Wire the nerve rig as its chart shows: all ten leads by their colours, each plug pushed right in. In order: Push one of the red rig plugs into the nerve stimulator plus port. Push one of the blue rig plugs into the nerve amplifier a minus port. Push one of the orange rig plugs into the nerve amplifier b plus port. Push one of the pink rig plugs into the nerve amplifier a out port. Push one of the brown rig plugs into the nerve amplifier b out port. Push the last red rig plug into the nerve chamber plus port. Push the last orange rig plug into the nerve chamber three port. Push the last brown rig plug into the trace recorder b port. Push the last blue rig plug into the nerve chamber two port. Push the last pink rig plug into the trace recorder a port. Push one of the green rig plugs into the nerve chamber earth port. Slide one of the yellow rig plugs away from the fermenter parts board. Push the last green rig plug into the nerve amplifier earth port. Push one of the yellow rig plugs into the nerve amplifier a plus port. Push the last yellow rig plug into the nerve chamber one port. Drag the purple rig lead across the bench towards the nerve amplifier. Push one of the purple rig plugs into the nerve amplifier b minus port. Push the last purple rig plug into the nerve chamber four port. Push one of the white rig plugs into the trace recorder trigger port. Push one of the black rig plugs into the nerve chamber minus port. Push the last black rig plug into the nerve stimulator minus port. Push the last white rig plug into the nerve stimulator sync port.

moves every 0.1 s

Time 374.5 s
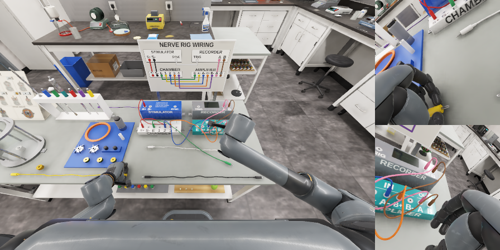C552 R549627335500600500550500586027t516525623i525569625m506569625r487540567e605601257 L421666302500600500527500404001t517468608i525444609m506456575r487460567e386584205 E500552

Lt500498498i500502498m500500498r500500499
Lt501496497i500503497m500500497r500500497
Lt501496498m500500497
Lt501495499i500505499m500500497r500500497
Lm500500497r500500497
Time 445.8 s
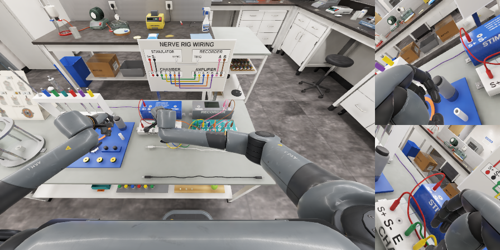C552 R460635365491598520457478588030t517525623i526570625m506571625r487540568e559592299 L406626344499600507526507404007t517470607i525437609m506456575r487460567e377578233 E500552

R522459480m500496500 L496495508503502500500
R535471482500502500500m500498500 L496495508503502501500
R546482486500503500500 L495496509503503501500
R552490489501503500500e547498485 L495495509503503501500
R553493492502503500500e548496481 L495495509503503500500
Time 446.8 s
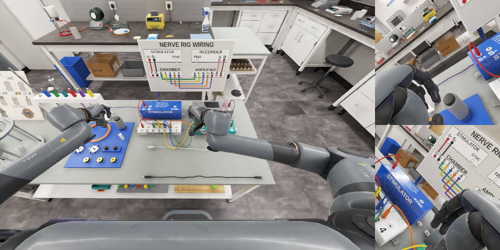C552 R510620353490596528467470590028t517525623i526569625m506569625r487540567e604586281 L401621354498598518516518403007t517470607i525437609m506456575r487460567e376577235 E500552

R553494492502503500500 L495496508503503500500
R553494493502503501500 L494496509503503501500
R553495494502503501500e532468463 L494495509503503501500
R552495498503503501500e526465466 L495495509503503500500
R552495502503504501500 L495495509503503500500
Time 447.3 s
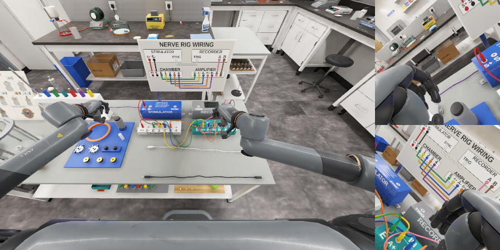C552 R539616351490594533473465590028t517525623i526569625m506569625r487540567e621571261 L398618359499597523510523403007t517470607i525437609m506456575r487460567e375576237 E500552

R552495500502504501500 L495496509503502501500
R550495495502503501500 L495496508503502501500
R539496489502502500500 L496496506502502500500
R526497486 L497497505501502500500
R512499491500501500500
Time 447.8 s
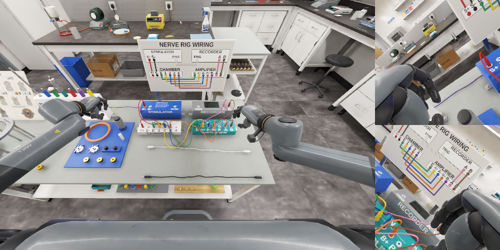C552 R559614347491593537477462590028t517525623i526569625m506569625r487540567e627552245 L396616363499597526506526404007t517470607i525437609m506456575r487460567e375575239 E500552

hold
hold
hold
B501500500
B510500500
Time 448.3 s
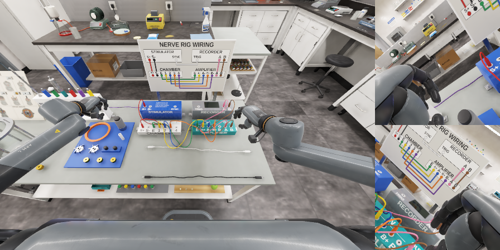C552 R560614347491593536477462590028t517525623i526569625m506569625r487540567e628551244 L396616363499596526506526404007t517470607i525437609m506456575r487460567e375575239 E500552

B524500500
L500502504500500500500 B537500500
B541500500
B535500500
B521500500
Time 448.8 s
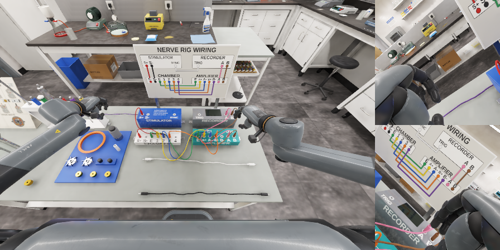C552 R560615346491593536477463590028t517525623i526569625m506569625r487540567e628551242 L396617362499597526506526404007t517470607i525437609m506456575r487460567e375575236 E500552

hold
hold
hold
hold
hold
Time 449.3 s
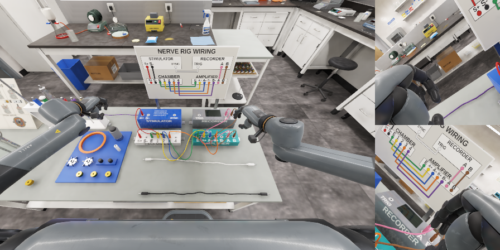C552 R560614347491593537477462590028t517525623i526569625m506569625r487540567e628551244 L396616363499596527506527404007t517470607i525437609m506456575r487460567e375575239 E500552

hold
hold
hold
hold
hold
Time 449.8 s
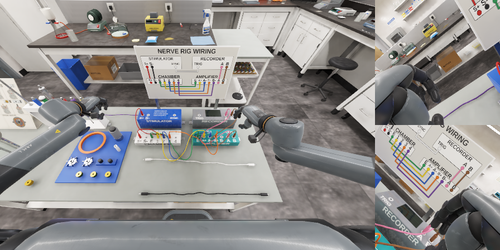C552 R560614347491593537477462590028t517525623i526569625m506569625r487540567e628551245 L396616363499596527506527404007t517470607i525437609m506456575r487460567e375575239 E500552

R500504502 L500504501
R500510500e500510500 L500510500e500510500
R500517499e500517500 L500517499e500518500
R500520499e500519500 L500520500e500521500
R500516501e500516500 L500516501e500517500
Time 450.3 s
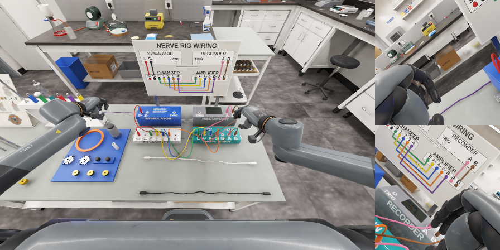C552 R560615347491593536477462590028t517525623i526569625m506569625r487540567e628551244 L396617363499596527506527404007t517470607i525437609m506456575r487460567e375575239 E500552

R500509501e500510500 L500510500e499510500
hold
R500500499
L500499500
hold
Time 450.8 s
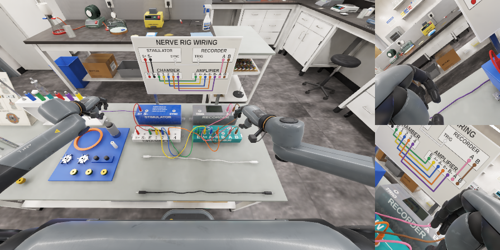C552 R560614347491593537477462590028t517525623i526569625m506569625r487540567e628551244 L396616363499596527506527404007t517470607i525437609m506456575r487460567e375575239 E500552

hold
L500504507499500500500
L500509516497500500500
R500500500 L500516529494500500500
L501523541492500500500
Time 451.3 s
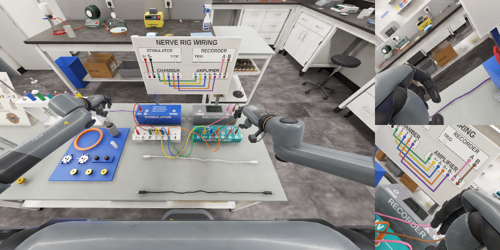C552 R560614347491593537477462590028t517525623i526569625m506569625r487540567e628551244 L396621372499598520506520402007t517470607i525437609m506456575r487460567e376577248 E500552

L501525547491501500500
L501525547491501500500
L501526545492500500500
L502529543493500500500
L502534538496500500500
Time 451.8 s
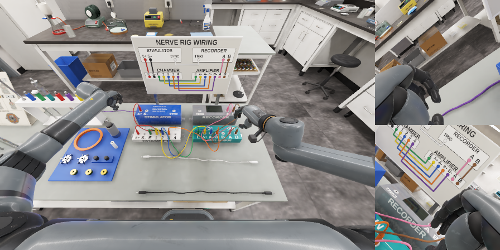C552 R560614347491593536477462590028t517525623i526569625m506569625r487540567e628551244 L396637395500600505506504400007t517470607i525437609m506456575r487460567e390583277 E500552

L501539532498500501500
L500538523
L500530515
L500518507
L499507502
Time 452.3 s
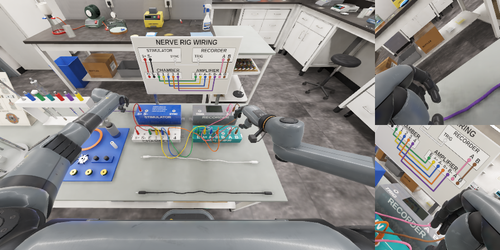C552 R560614347491593536477463590028t517525623i526569625m506569625r487540567e628551244 L396652404500600503506503400007t517470607i525437609m506456575r487460567e406585291 E500552

hold
L500500500
hold
L500502500500502500500
L500504499500505500500
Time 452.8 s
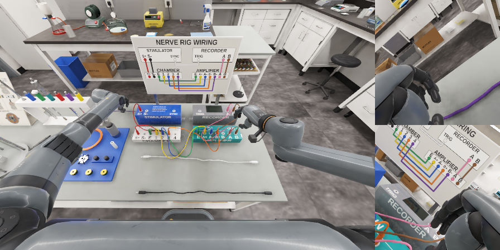C552 R560614347491593536477463590028t517525623i526569625m506569625r487540567e628551244 L396652404500600503505503400007t517470607i525437609m506456575r487460567e407585292 E500552

L500505498500507500500
L500505497500507500500
L500505498500505500500
L499505499
L500505500
